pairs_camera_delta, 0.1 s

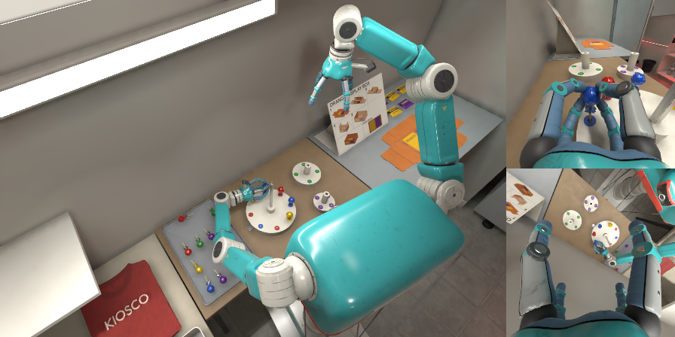R 243 -230 866, 3 62 78, -89 37 -26, 126, tips 0 -73 123, 72 0 123, 0 72 123, -72 0 123. L 56 83 1294, 90 -30 31, 34 4 -94, 24, tips 0 18 123, 18 0 122, 0 -19 123, -20 0 123. Base. Camera 1163, -3 -62 -79

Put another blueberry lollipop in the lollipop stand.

R: position x=+0 y=+0 z=+0 | L: position x=+0 y=+3 z=+4 grip=-15 thumb thumb_x=+0 thumb_y=-13 thumb_z=-7 index index_x=-17 index_y=-1 index_z=-8 middle middle_x=+1 middle_y=+21 middle_z=-11 ring ring_x=+18 ring_y=+0 ring_z=-9 | base forward=+0 left=+0 turn_left=+0.0
